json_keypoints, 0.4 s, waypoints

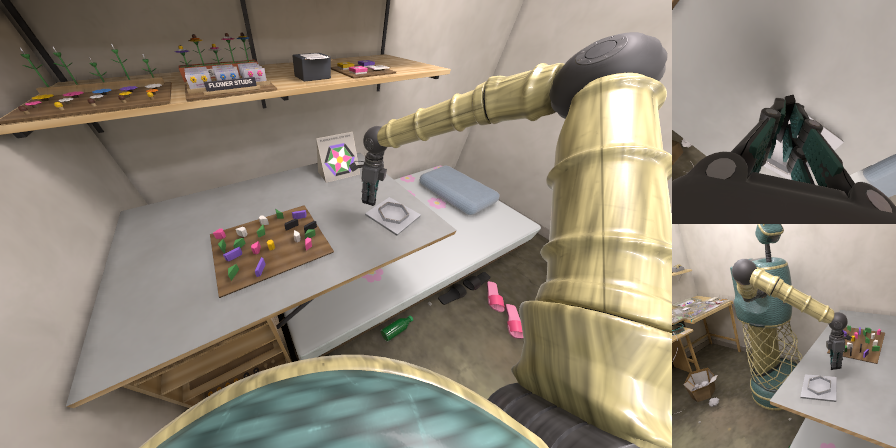R 819 -276 106, 1 0 -100, 80 -60 1, 9. Base. Head -10 44. Camera 131 -16 653, 71 -13 -70, -18 -98 0
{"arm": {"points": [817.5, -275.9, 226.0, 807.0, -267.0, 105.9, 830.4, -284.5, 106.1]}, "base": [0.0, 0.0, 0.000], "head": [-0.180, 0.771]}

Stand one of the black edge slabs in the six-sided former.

{"arm": {"points": [833.0, -391.6, 226.8, 821.9, -385.5, 106.7, 845.5, -398.5, 106.9]}}
